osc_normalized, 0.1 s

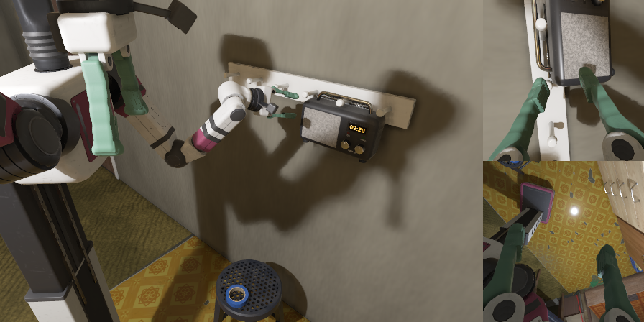R 271 -288 1441, 0 0 -100, 0 -100 0, 100. L 591 277 1248, 91 31 -27, -15 -37 -91, 43. Camera 400 -630 1585, 3 86 -51, 100 -4 -1

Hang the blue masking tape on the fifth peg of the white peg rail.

[0.000, 0.000, 0.000, 0.000, 0.000, 0.000, -1.00, -0.088, 0.016, -0.136, -0.108, 0.061, 0.019, 0.07]
